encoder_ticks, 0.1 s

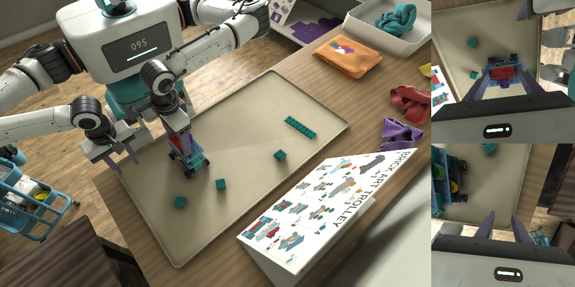R joints 105 57 -100 131 -82 87 -112, 334 -209 94, 0 0 -100, 9 -100 0, 48. L joints 107 7 -94 93 106 -88 1, 390 -38 146, 1 1 -100, -100 -9 -1, 80. Torso joints 259. Base. Camera 804 -149 761, -47 27 -84, 56 83 -5
3239,2696,912,3543,1112,3036,776,48,3262,2125,983,3111,3256,1048,2056,80,259,0,0,2048

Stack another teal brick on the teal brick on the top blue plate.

3242,2691,917,3549,1117,3038,782,48,3273,2125,995,3104,3267,1033,2052,80,259,0,0,2048
